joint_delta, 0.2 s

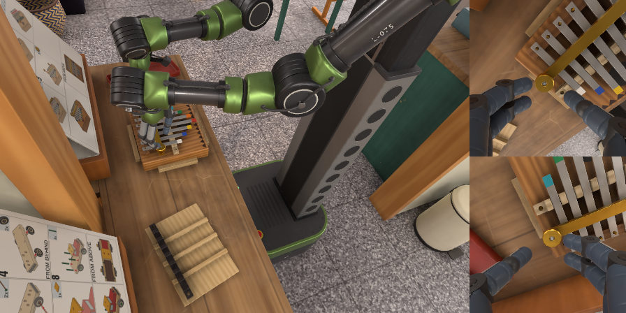R joints -12 16 79 -37 -113 -69, 534 -187 126, 0 0 -100, 31 95 0, 35, tips 0 -26 145, 12 25 147, -12 25 147. L joints -19 25 66 35 -111 65, 534 3 124, 0 0 -100, -78 -63 0, 35, tips 0 27 146, 12 -25 147, -12 -25 147. Torso joints 814. Base. Camera 618 556 808, -30 -51 -81, -92 36 12

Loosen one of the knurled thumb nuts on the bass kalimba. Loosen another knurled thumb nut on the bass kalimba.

R506521439540478610501t500500500i500500500m500500500 L496519441465491408501t500500500i500500500m500500500 B500500500
